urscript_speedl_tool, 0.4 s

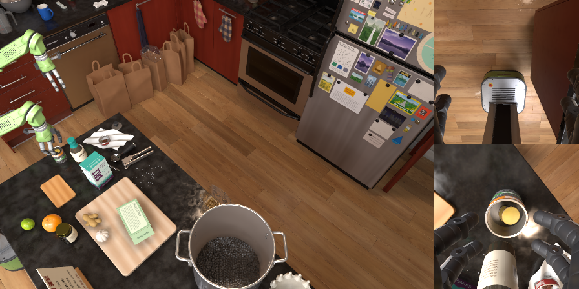R -782 1218 904, 0 100 0, -7 0 100, 58, tips 18 -37 147, 18 37 146, -18 37 147, -18 -37 147. L -851 1103 1258, 0 100 0, 68 0 -73, 126, tips 18 74 147, 18 -74 147, -18 -74 147, -18 74 147. Base. Camera 1324, 2 79 61, 100 -2 0

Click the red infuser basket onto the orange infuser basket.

speedl(in_tool([0.001, -0.003, 0.000, 0.00, 0.00, 0.00]), a=5) # right
rq_move(137) # right
set_thumb([0.000, 0.000, 0.000]) # right
set_index([0.000, 0.000, 0.000]) # right
set_middle([0.000, 0.000, 0.000]) # right
set_ring([0.000, 0.000, 0.000]) # right
speedl(in_tool([-0.002, 0.002, -0.001, 0.00, 0.00, 0.00]), a=5) # left
rq_move(0) # left
set_thumb([0.000, 0.000, 0.000]) # left
set_index([0.000, 0.000, 0.000]) # left
set_middle([0.000, 0.000, 0.000]) # left
set_ring([0.000, 0.000, 0.000]) # left
set_base([0.023, 0.023, -0.042])
